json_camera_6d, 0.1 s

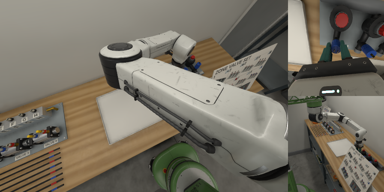R 180 -135 637, 0 37 93, 70 -66 27, 29. Base. Head -28 68. Camera 629, 0 -37 -93
{"arm": {"position": [0.180, -0.135, 0.637], "rotation": [-0.713, -0.651, 0.261, 0.701, -0.661, 0.269], "gripper": 0.029}, "base": [0.000, 0.000, 0.000], "head": [-0.490, 1.187]}

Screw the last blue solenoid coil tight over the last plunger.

{"arm": {"position": [0.180, -0.135, 0.636], "rotation": [-0.290, -0.888, 0.357, 0.957, -0.268, 0.110], "gripper": 0.000}, "base": [0.000, 0.000, 0.000], "head": [-0.490, 1.185]}
